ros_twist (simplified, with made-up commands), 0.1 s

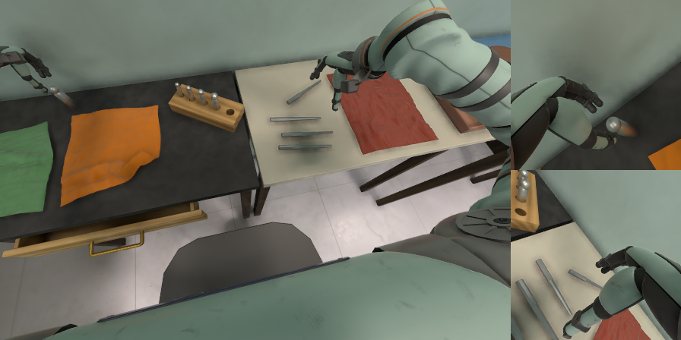R 451 -259 945, 0 0 -100, 99 17 0, 81, tips 13 -10 103, 18 89 104, 3 90 105. L 672 429 879, 0 0 -100, -99 -13 0, 41, tips 13 -12 105, 20 -66 106, 6 -66 106. Base. Camera 149 -15 1296, 36 -12 -92, -21 -98 4

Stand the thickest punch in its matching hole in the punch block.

right_twist: {linear: {x: 0.000, y: 0.000, z: 0.000}, angular: {x: 0.00, y: 0.00, z: 0.00}}
right_gripper: {position: 0.081}
right_thumb: {thumb_x: 0.000, thumb_y: 0.000, thumb_z: 0.000}
right_index: {index_x: 0.000, index_y: 0.000, index_z: 0.000}
right_middle: {middle_x: 0.000, middle_y: 0.000, middle_z: 0.000}
left_twist: {linear: {x: -0.004, y: 0.000, z: -0.001}, angular: {x: -0.02, y: 0.02, z: 0.01}}
left_gripper: {position: 0.040}
left_thumb: {thumb_x: 0.000, thumb_y: -0.016, thumb_z: 0.000}
left_index: {index_x: 0.000, index_y: 0.024, index_z: 0.001}
left_middle: {middle_x: 0.000, middle_y: 0.022, middle_z: 0.000}
cmd_vel: {linear: {x: 0.000, y: 0.000}, angular: {z: 0.00}}
